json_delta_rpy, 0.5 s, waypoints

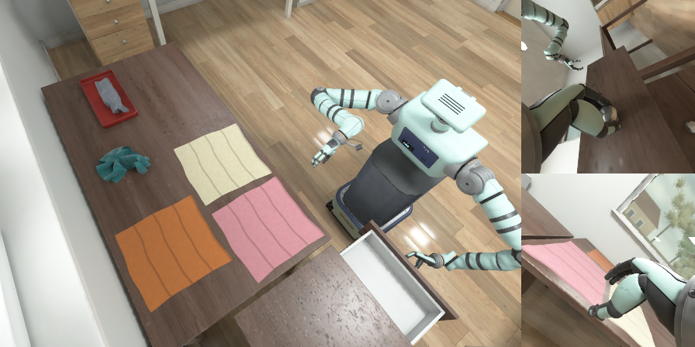R 555 -170 951, 42 6 -91, 91 1 42, 52, tips 13 7 105, 18 72 105, 3 72 105. L 412 362 693, 97 3 -22, -10 94 -33, 17, tips 13 -25 104, 18 -57 105, 3 -52 105. Base. Camera 1154 200 1965, -31 -39 -87, -84 55 5

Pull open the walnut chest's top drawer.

{"right": {"position": {"x": -1.2, "y": -0.4, "z": 0.8}, "rotation": {"roll": 0.1, "pitch": -0.1, "yaw": 0.0}, "thumb": {"thumb_x": 0.1, "thumb_y": 0.1, "thumb_z": 0.0}, "index": {"index_x": -0.2, "index_y": 0.3, "index_z": -0.3}, "middle": {"middle_x": 0.0, "middle_y": 0.1, "middle_z": 0.0}}, "left": {"position": {"x": -22.4, "y": -2.1, "z": 1.1}, "rotation": {"roll": -0.1, "pitch": 0.1, "yaw": -0.3}, "grip": 0.03, "thumb": {"thumb_x": 3.1, "thumb_y": -29.8, "thumb_z": -14.1}, "index": {"index_x": -1.0, "index_y": 18.2, "index_z": -6.4}, "middle": {"middle_x": 0.9, "middle_y": 9.1, "middle_z": -4.1}}, "base": {"forward": 0.2, "left": 0.0, "turn_left": 0.0}}
